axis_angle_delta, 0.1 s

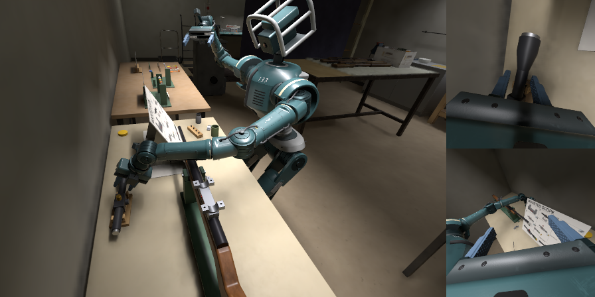R 343 -219 472, 46 81 -36, 85 -52 -8, 110. L 724 211 51, 49 -29 -82, -85 6 -53, 42. Base. Camera 611 880 629, -31 -77 -55, -94 33 7

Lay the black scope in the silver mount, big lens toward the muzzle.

right position: 0.0 0.0 0.0
left position: 0.4 -0.3 -0.9; rotation: 0.44 -0.71 0.55 0.1
base: 0.0 0.0 0.0
